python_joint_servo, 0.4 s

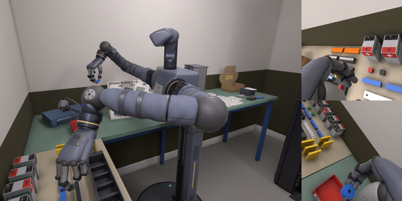R joints 106 67 -70 117 103 -82 16, 443 -230 334, 0 0 -100, 78 62 0, 19, tips 14 29 124, 24 64 125, 7 63 125, -10 43 56, -22 42 51. L joints 120 73 -113 106 66 -90 86, 515 461 202, -2 -5 -100, -57 -82 5, 30, tips 15 -24 124, 24 -70 125, 6 -70 125, -10 -40 66, -21 -39 59. Torso joints 691. Base. Camera 436 887 547, -28 -91 -31, -96 30 1
right.servo_j([1.854, 1.177, -1.216, 2.043, 1.793, -1.439, 0.285])
right.gripper.move(0.019)
right.move_thumb(0.014, 0.029, 0.124)
right.move_index(0.024, 0.064, 0.125)
right.move_middle(0.007, 0.063, 0.125)
right.move_ring(-0.010, 0.043, 0.056)
right.move_little(-0.022, 0.042, 0.051)
left.servo_j([2.095, 1.279, -1.974, 1.849, 1.143, -1.575, 1.499])
left.gripper.move(0.030)
left.move_thumb(0.015, -0.024, 0.124)
left.move_index(0.024, -0.070, 0.125)
left.move_middle(0.006, -0.070, 0.125)
left.move_ring(-0.010, -0.040, 0.066)
left.move_little(-0.021, -0.039, 0.059)
torso.move(0.691)
base.move(0.000, 0.000, 0.000)

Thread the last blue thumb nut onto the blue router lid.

right.servo_j([1.855, 1.179, -1.214, 2.041, 1.795, -1.440, 0.283])
right.gripper.move(0.004)
right.move_thumb(0.016, 0.042, 0.120)
right.move_index(0.022, 0.055, 0.122)
right.move_middle(0.007, 0.058, 0.123)
left.servo_j([2.095, 1.275, -1.973, 1.849, 1.144, -1.578, 1.501])
left.move_thumb(0.015, -0.025, 0.124)
left.move_index(0.024, -0.069, 0.125)
left.move_little(-0.020, -0.039, 0.059)
base.move(0.000, 0.000, 0.169)
